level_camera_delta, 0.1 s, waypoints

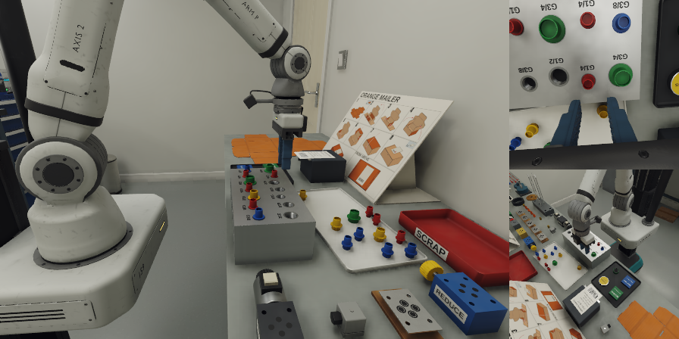R 75 197 600, -1 100 0, -12 0 99, 29. Base. Camera 1114, 0 34 94, 100 -1 0

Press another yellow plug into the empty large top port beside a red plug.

R551539517500501500500 B500500500
